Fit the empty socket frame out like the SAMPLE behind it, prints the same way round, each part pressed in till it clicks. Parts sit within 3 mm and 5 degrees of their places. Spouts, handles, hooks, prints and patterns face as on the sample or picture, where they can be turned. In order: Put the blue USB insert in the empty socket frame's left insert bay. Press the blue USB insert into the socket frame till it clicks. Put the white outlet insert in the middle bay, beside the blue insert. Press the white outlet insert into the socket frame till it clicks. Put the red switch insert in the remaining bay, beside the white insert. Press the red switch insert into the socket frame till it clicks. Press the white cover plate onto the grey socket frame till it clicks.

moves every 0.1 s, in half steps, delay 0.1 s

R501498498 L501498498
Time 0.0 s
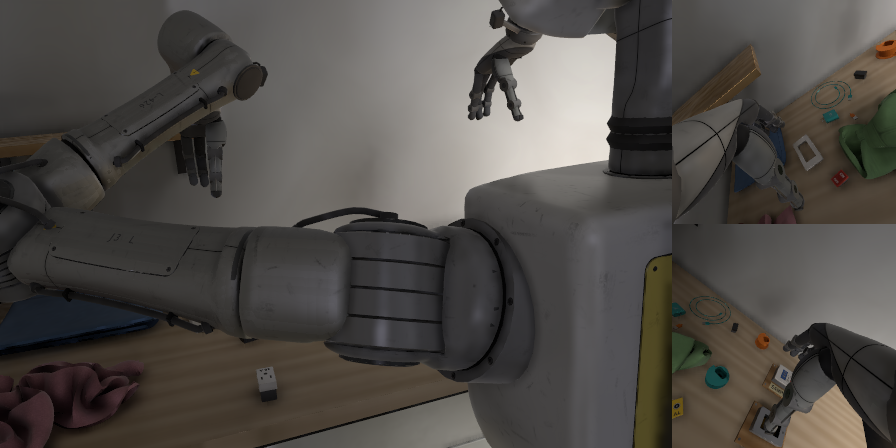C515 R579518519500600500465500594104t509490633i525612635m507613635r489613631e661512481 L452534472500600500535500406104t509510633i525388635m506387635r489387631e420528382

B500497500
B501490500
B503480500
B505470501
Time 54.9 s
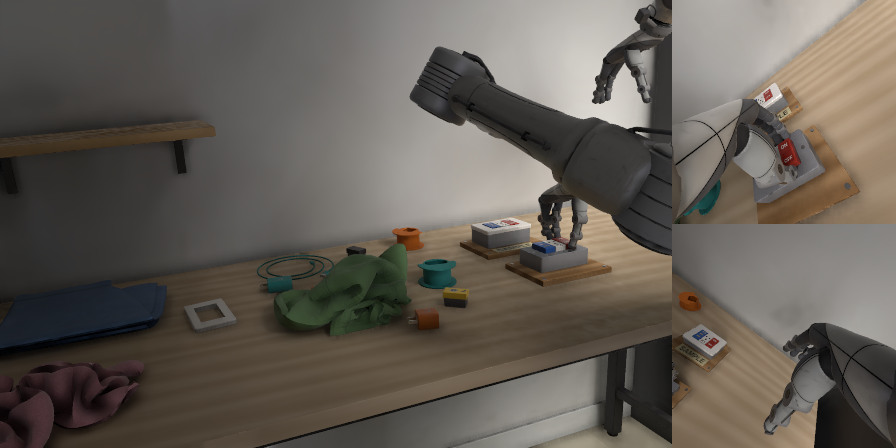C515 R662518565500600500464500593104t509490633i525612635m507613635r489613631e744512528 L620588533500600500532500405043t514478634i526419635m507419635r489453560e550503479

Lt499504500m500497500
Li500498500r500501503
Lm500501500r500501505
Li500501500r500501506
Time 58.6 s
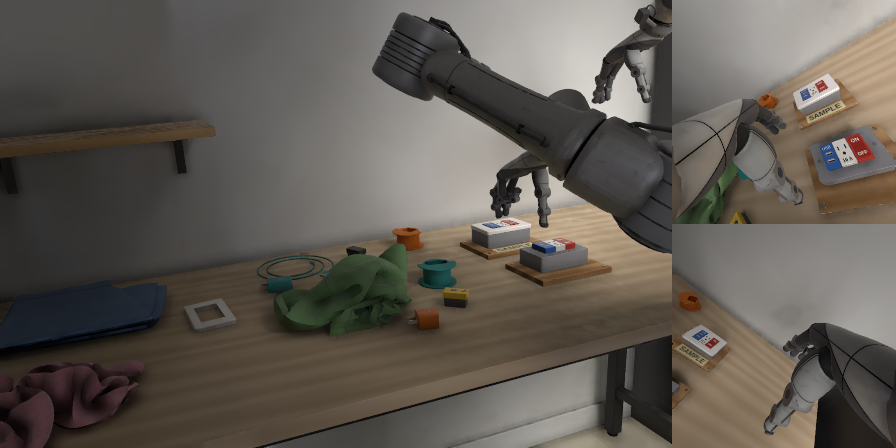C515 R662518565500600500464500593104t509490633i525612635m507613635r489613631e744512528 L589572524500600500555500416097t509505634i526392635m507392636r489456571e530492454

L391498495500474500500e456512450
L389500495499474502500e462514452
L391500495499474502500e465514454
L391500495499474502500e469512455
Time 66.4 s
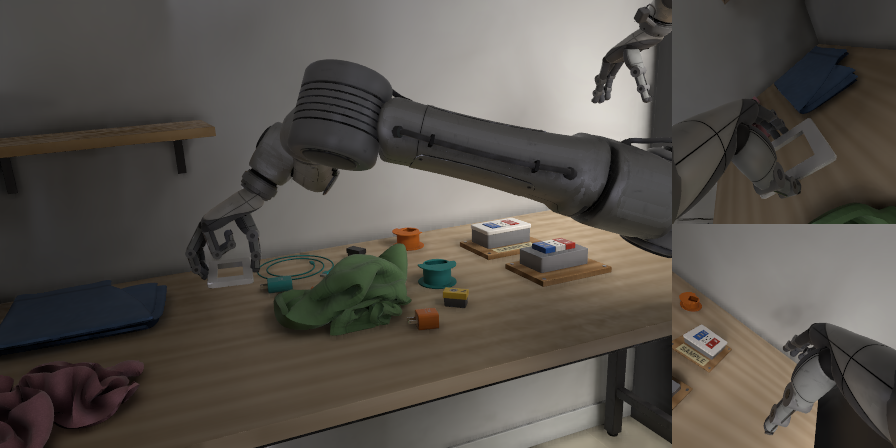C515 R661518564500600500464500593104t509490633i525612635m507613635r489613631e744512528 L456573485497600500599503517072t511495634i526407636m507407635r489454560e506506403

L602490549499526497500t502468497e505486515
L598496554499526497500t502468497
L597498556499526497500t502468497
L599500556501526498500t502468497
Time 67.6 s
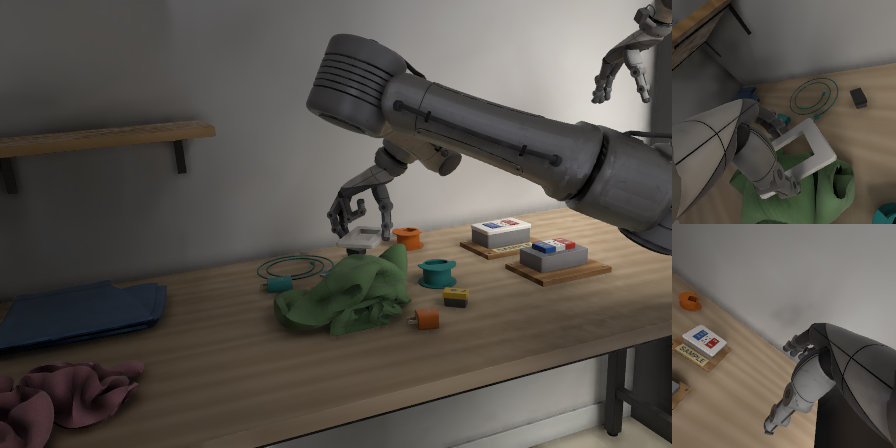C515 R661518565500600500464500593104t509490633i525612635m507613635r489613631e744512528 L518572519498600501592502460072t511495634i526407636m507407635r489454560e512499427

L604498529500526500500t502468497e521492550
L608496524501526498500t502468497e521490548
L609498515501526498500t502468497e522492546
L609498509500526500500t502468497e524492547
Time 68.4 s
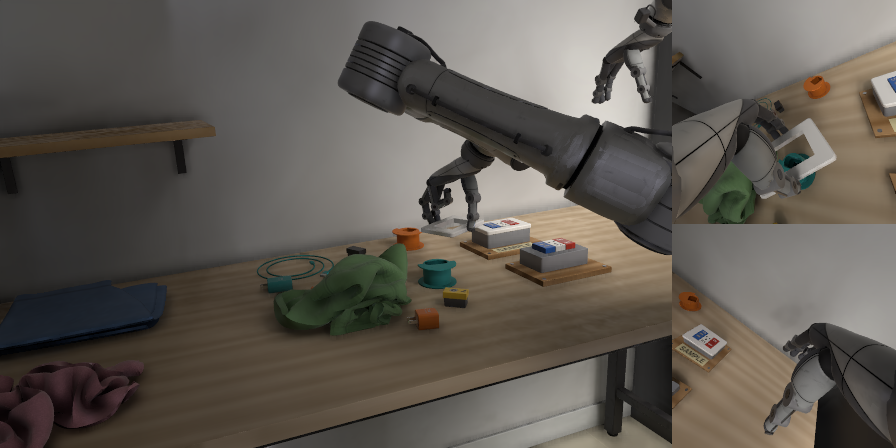C515 R662518565500600500464500593104t509490633i525612635m507613635r489613631e744512528 L565572527498600501570502428072t511495634i526407636m507407635r489454560e523494447

L608500507501526498500t502468497e540494555
L610498507501526498500t502468497e544494556
L610498507500526500500t502468497e548496557
L608500507500526500500t502468497e552498557
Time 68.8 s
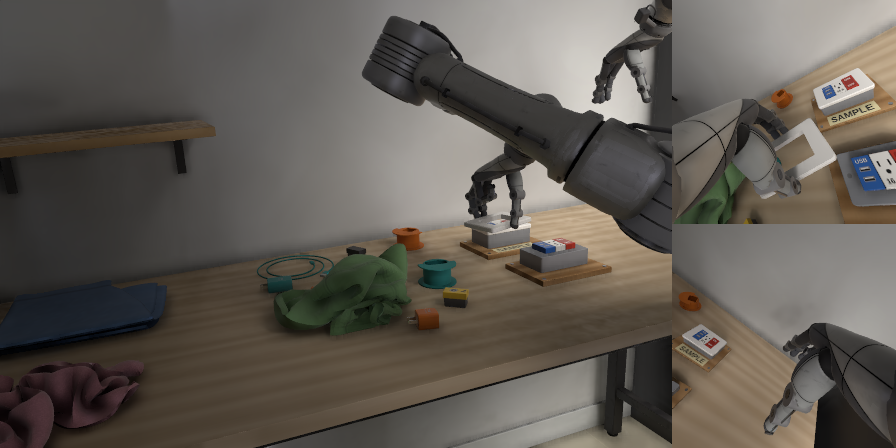C515 R662518565500600500464500593104t509490633i525612635m507613635r489613631e744512528 L589572529498600501555502416072t511495634i526407636m507407635r489454560e533492458

L608508507501526498500t502468497e552504557
L602518506501524498500t502468497e550512556
L580536503501522498500t502468497e539530552
L554548502501520498500t502468497e524536540
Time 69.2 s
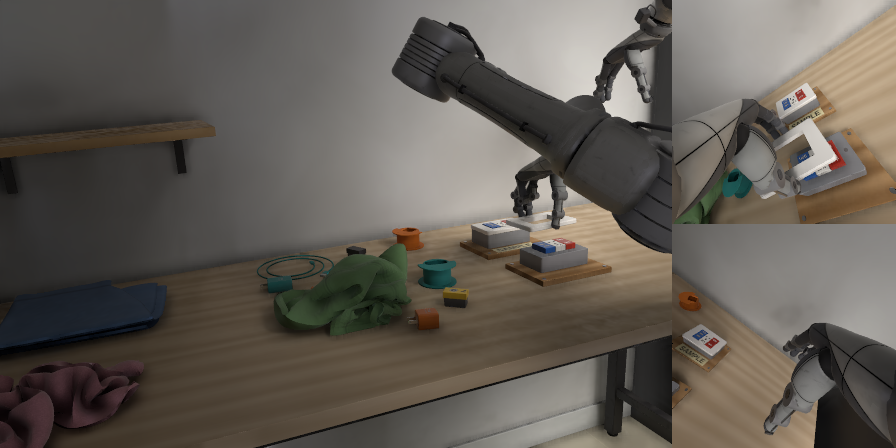C515 R662518565500600500464500593104t509490633i525612635m507613635r489613631e744512528 L610577530498600502539502408072t511495634i526407636m507407635r489454560e544494470

L526544499501514498500t502468497e508536526
L508530496501508498500t502468497
L501514496501504498500t502468497
L499504497t502468497
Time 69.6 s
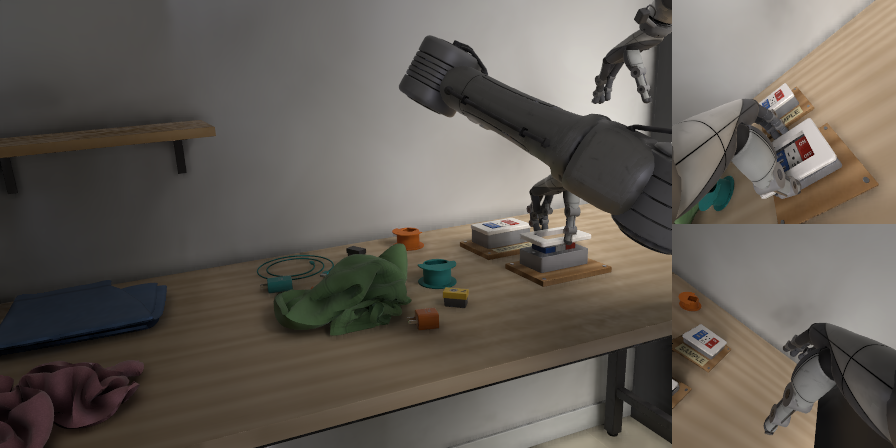C515 R662518565500600500464500593104t509490633i525612635m507613635r489613631e744512528 L614584530499600502532502405072t511495634i526407636m507407635r489454560e545499474

Lt502468497
Lt502468497
Lt502468497
Lt502468497
Lt502468497
Lt502468497
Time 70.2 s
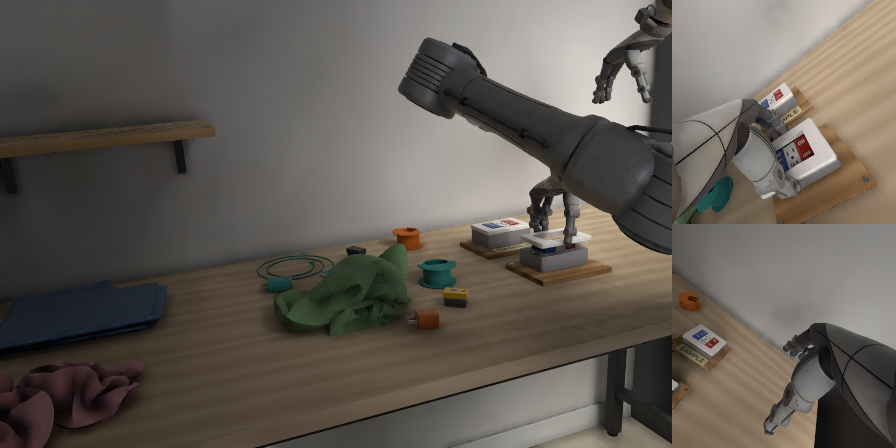C515 R662518565500600500464500593104t509490633i525612635m507613635r489613631e744512528 L614584530499600502532502405072t511495634i526407636m507407635r489454560e545500474

Lt502468497
Lt502468497
Lt502468497
Lt502468497m500514498
L497498497t502468497
L495500496t502468497
Lt502468497
Lt502468497
Lt502468497
Lt502468497
L500498500497500501500t502468497
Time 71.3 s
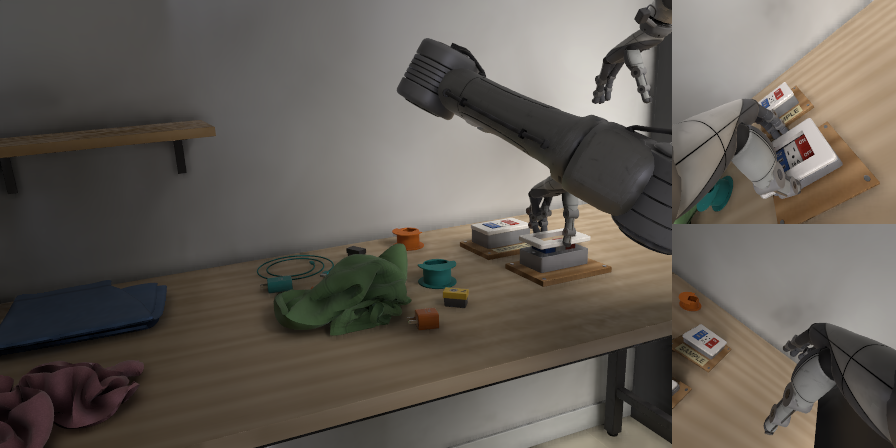C515 R662518565500600500464500593104t509490633i525612635m507613635r489613631e744512528 L613584530499600502532502405072t511495634i526407636m507407635r489454560e544500474

L498498506492498499500t502468497
L499500508490496499500t502468497
L501500504490496499500t502468497
L502502501492498499500t502468497
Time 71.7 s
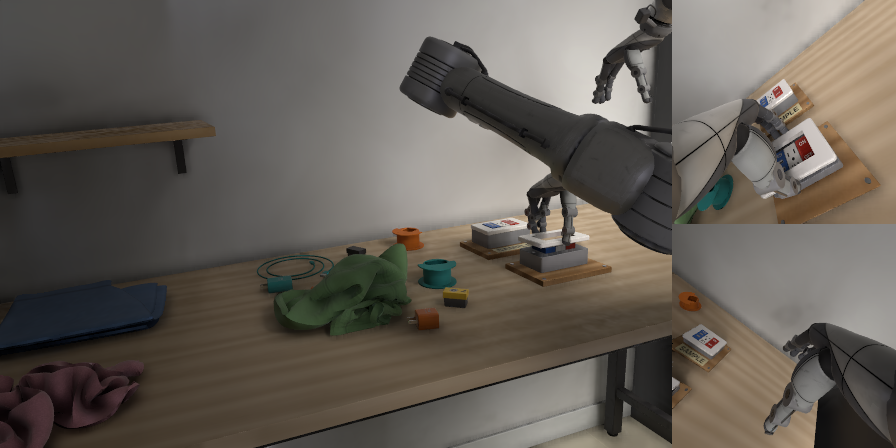C515 R662518565500600500464500593104t509490633i525612635m507613635r489613631e744512528 L613585532500600495534495406072t511495634i526407636m507407635r489454560e546499474

L500504500494500498500t502468497
L497506497t502468497
L496504492t502468497
L497502490502500501500t502468497
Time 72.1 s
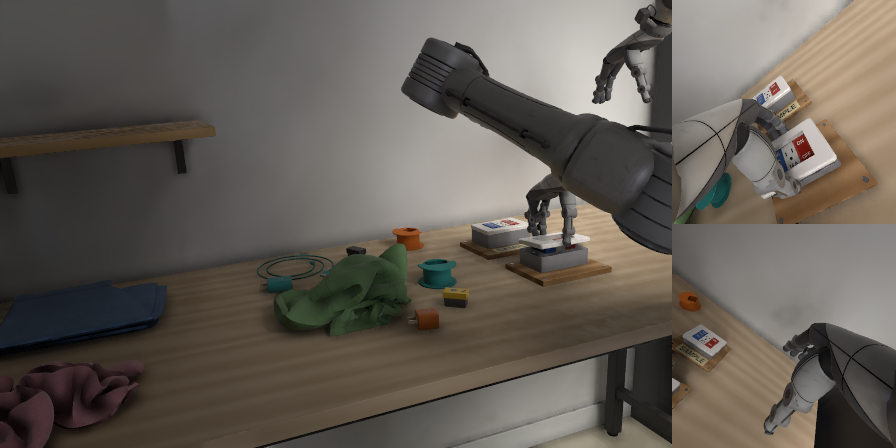C515 R662518565500600500464500593104t509490633i525612635m507613635r489613631e744512528 L613586531501600492534492406072t511495634i526407636m507407635r489454560e546500475

L498504493504500501500t502468497i498515499
L498508495508500501500t502469496
L499510496513500500500t502469496m499515497
L499508496513500500500t502469497
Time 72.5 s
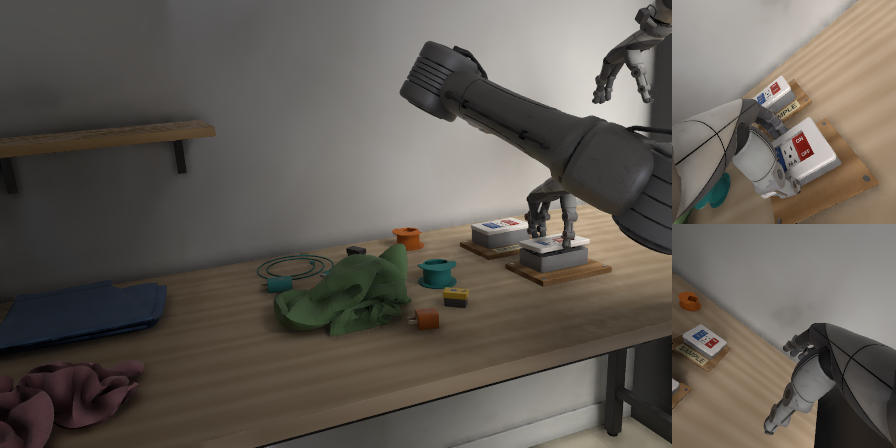C515 R662518565500600500464500593104t509490633i525612635m507613635r489613631e744512528 L613587531500600498534498406072t511495634i526407635m507406635r489454560e545502475

Lt502469497
Lt502469497
Lt502469497
Lt502469497
L499500497t504453491i498523497m500522495r500500501
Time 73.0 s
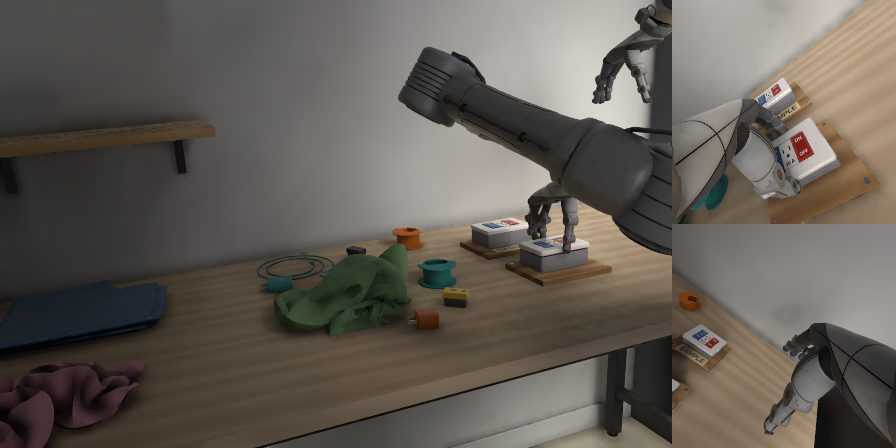C515 R662518565500600500464500593104t509490633i525612635m507613635r489613631e744512528 L613588531500600501534501406072t511495634i525407635m507407635r489454560e545503475

L499506497t506442484i498530496m499528493
L499512497t506441483i498530495m499529492e502506505
L499516497t506439482i498532495m499530492
L499524497t506440482m499531492r500500499
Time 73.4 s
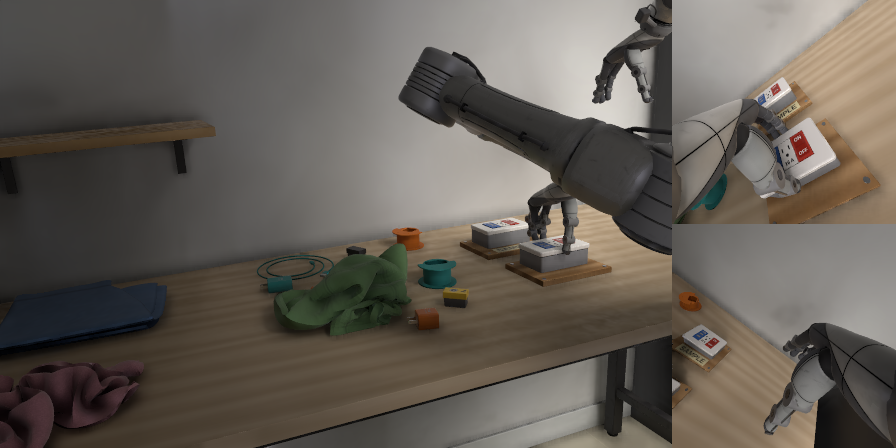C515 R662518564500600500464500593104t509490633i525612635m507613635r489613631e744512528 L613589531500600501534501406071t511494634i526407635m507407635r489454561e545503476

L499532497t507439481i497531495
L499534497t507439481
L497532497t507439482
Lt507439481i498531495m499530492
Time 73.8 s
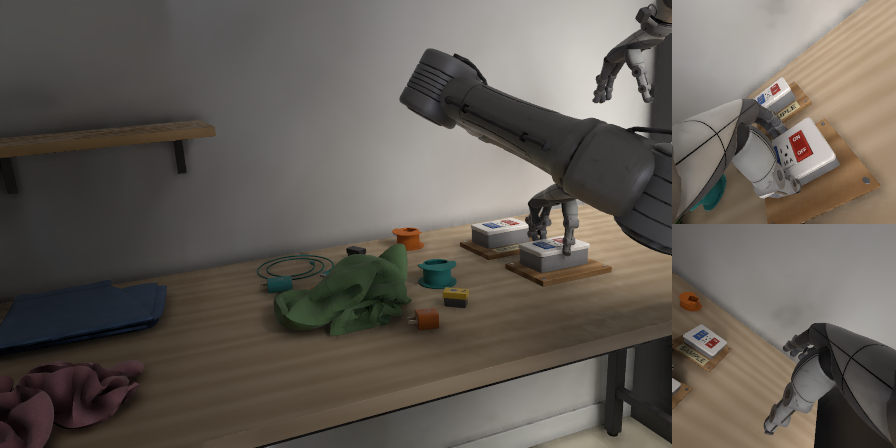C515 R662518564500600500464500593104t509490633i525612635m507613635r489613631e744512528 L613590531500600502534502406071t511495634i525408635m507407634r489454560e545504476

Lt507439481
Lt507439481
L497520497t507439481
L497502497t507439481
L497494497t502467496i499516499m500516498
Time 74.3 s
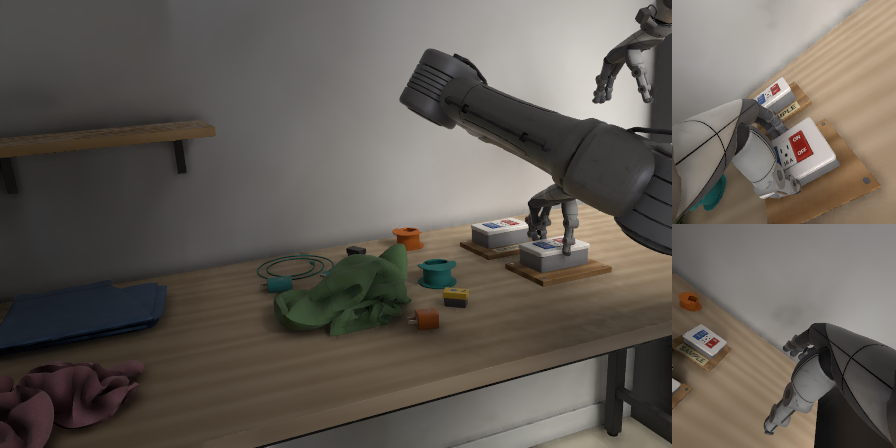C515 R662519565500600500464500593104t509490633i525612635m507613635r489613631e744512528 L613589531500600501534501406071t511495634i526408635m507408634r489454560e545504476

Lt500499500i499500500m500501500
L499496496t500500499i500499500m500499500
L499496496t500500499i500499500
Lm499500500
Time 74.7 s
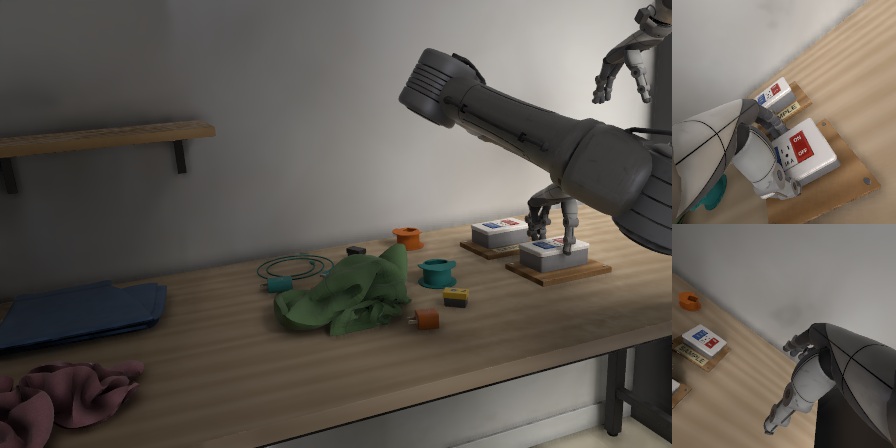C515 R662518565500600500464500593104t509490633i525612635m507613635r489613631e744512528 L613589531500600501534501406075t511497633i526406635m507405635r489454560e545503476

Lt500501500i500499500m499500500
Lt499504500i499496500m500496500r500500501
Lt499506500i499492500m500492500r500502505
Lt499504500i500492500m500490500r500501506
Lt500500501i500496500m500495500r500501506
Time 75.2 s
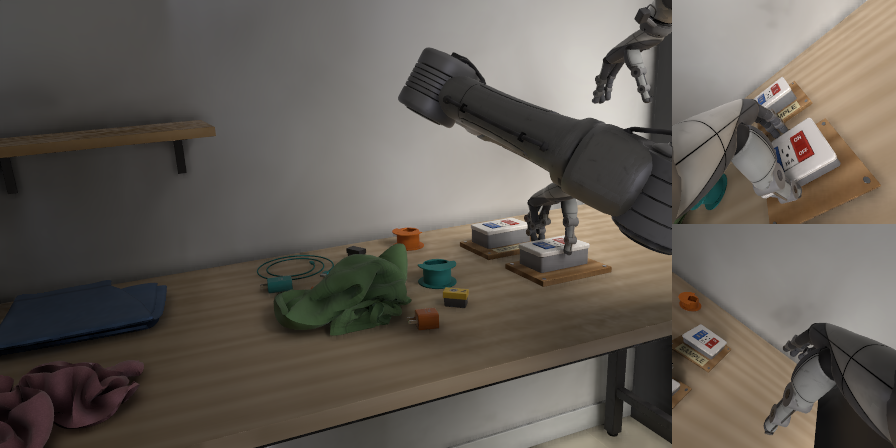C515 R662518565500600500464500593104t509490633i525612635m507613635r489613631e744512528 L613589531500600501534501406087t510502633i525399635m507399635r489455563e545503476

L499492497t500500501i500497500m500496500r500501506
L499480497t500503500i500495500m500495500r500501505
L495460496t499507500i500494501m500492501e499472485
L491438495t499508499i500494500e497456473
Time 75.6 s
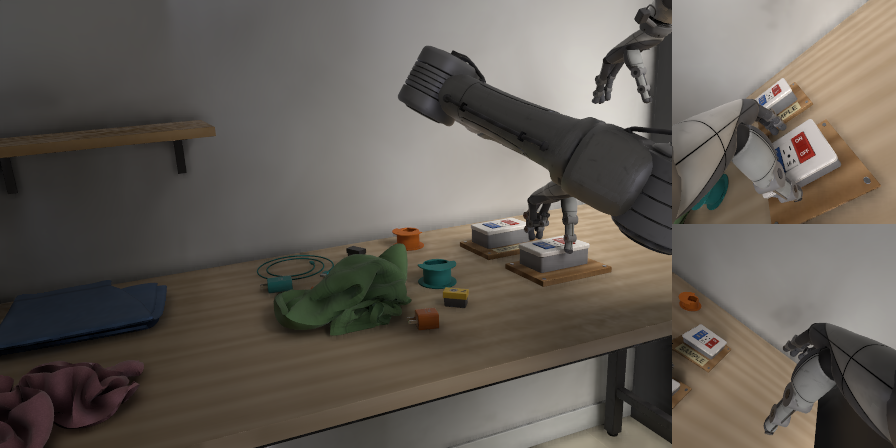C515 R662518565500600500464500593104t509490633i525612635m507613635r489613631e744512528 L613586531500600501534501406095t510504634i525393635m507392635r489456570e545500474

L488422492i500496499m500497500e491450465
L481416489e486450457
L472416488i500499500e481452451
L469418487e478458448
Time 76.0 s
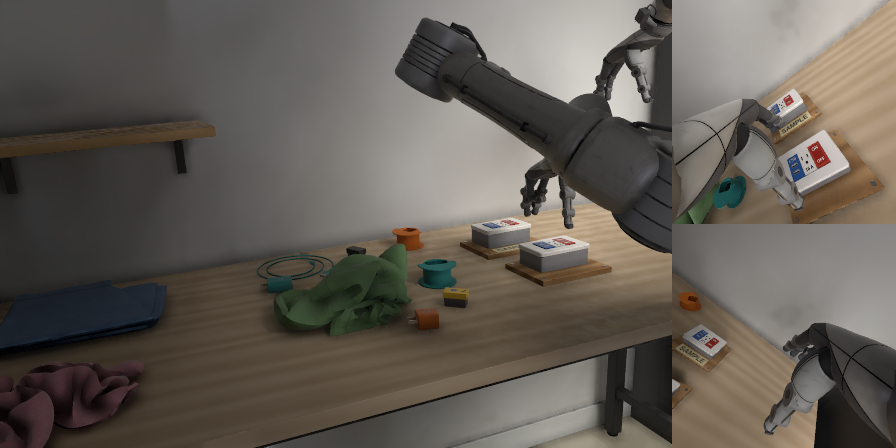C515 R662518565500600500464500593104t509490633i525612635m507613635r489613631e744512528 L610570530500600501534501406104t509510633i526388635m507387635r489456571e542489464

L467424484e479464450
L469434485e480470455
L474448489e485480465
L482466491e491490478
